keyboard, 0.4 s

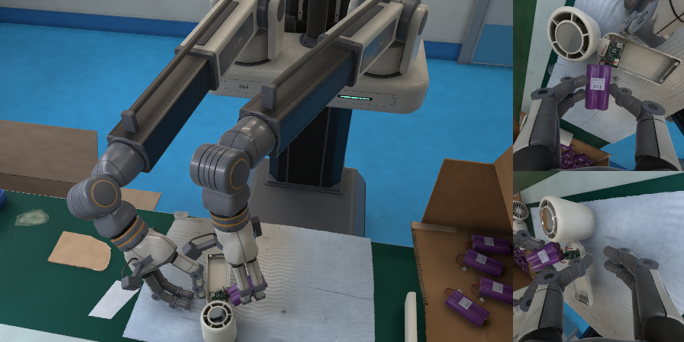R -120 720 446, 58 78 -23, -80 60 2, 15, tips 0 -16 145, 12 15 147, -12 16 147. L -23 680 443, 13 98 -12, -33 16 93, 30, tips 0 23 145, 12 -23 146, -12 -25 146. Camera 1503, 0 68 73, 100 1 0

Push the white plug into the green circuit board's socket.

L> a4 s3 k1 l1 x15
